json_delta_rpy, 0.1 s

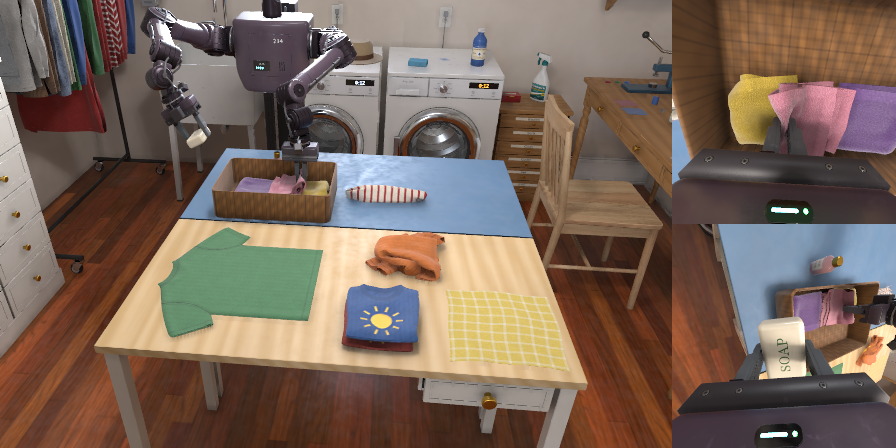R 635 -137 195, 0 47 -88, -1 88 47, 56. L 636 189 64, 0 1 -100, 1 -100 -1, 9. Base. Camera 2240 458 870, -85 -8 -51, -10 99 0

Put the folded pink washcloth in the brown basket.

{"right": {"grip": 0.46}, "left": {"position": {"x": -0.2, "y": 0.6, "z": -0.3}, "rotation": {"roll": -0.7, "pitch": 0.1, "yaw": 0.0}, "grip": 0.06}}
